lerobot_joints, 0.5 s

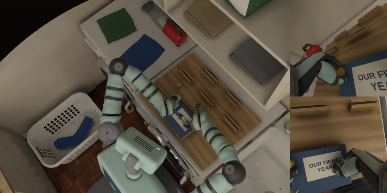R joints 120 37 -99 100 -78 66 -63, 424 90 911, -41 67 -62, 32 -53 -79, 0, tips 13 34 104, 18 42 105, 4 37 104. L joints 119 70 -105 135 94 -99 152, 463 207 914, 0 -1 -100, -89 -46 1, 27, tips 13 -19 105, 20 -59 105, 6 -59 105. Torso joints 167. Base. Camera 144 -268 2485, 13 36 -92, 78 -61 -13
{"right_j1.pos": 120.5, "right_j2.pos": 36.7, "right_j3.pos": -99.1, "right_j4.pos": 99.9, "right_j5.pos": -77.6, "right_j6.pos": 65.9, "right_j7.pos": -63.4, "right_grip.pos": 0, "right_thumb_x.pos": 12.8, "right_thumb_y.pos": 33.7, "right_thumb_z.pos": 103.8, "right_index_x.pos": 18.0, "right_index_y.pos": 41.8, "right_index_z.pos": 105.3, "right_middle_x.pos": 3.8, "right_middle_y.pos": 36.7, "right_middle_z.pos": 103.5, "left_j1.pos": 119.4, "left_j2.pos": 70.1, "left_j3.pos": -104.7, "left_j4.pos": 135.1, "left_j5.pos": 94.4, "left_j6.pos": -99.0, "left_j7.pos": 151.6, "left_grip.pos": 34, "left_thumb_x.pos": 13.0, "left_thumb_y.pos": -19.4, "left_thumb_z.pos": 104.6, "left_index_x.pos": 19.6, "left_index_y.pos": -59.1, "left_index_z.pos": 105.0, "left_middle_x.pos": 5.8, "left_middle_y.pos": -59.0, "left_middle_z.pos": 104.8, "t1.pos": 166.9, "forward.pos": 0.0, "left.pos": 0.0, "turn_left.pos": 0.0}

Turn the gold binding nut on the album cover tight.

{"right_j1.pos": 120.1, "right_j2.pos": 36.6, "right_j3.pos": -99.0, "right_j4.pos": 99.9, "right_j5.pos": -77.6, "right_j6.pos": 65.4, "right_j7.pos": -63.3, "right_grip.pos": 0, "right_thumb_x.pos": 12.7, "right_thumb_y.pos": 37.4, "right_thumb_z.pos": 102.7, "right_index_x.pos": 17.2, "right_index_y.pos": 39.9, "right_index_z.pos": 104.1, "right_middle_x.pos": 3.7, "right_middle_y.pos": 40.0, "right_middle_z.pos": 104.7, "left_j1.pos": 116.2, "left_j2.pos": 77.4, "left_j3.pos": -102.6, "left_j4.pos": 137.8, "left_j5.pos": 82.8, "left_j6.pos": -85.9, "left_j7.pos": 127.5, "left_grip.pos": 6, "left_thumb_x.pos": 13.4, "left_thumb_y.pos": -30.0, "left_thumb_z.pos": 102.5, "left_index_x.pos": 19.6, "left_index_y.pos": -55.3, "left_index_z.pos": 104.1, "left_middle_x.pos": 4.8, "left_middle_y.pos": -55.3, "left_middle_z.pos": 104.2, "t1.pos": 166.6, "forward.pos": 0.0, "left.pos": 0.0, "turn_left.pos": 0.0}
